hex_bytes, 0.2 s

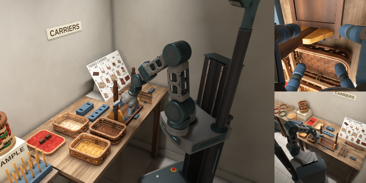R -68 730 1059, -35 92 19, 24 29 -93, 95, tips 0 -58 157, 57 0 158, 0 56 158, -56 0 158. Base. Camera 1646, 1 49 87, 100 -2 0

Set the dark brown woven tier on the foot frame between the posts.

74D93278B7998C38164C9800800800800800800800800800800800800800800800
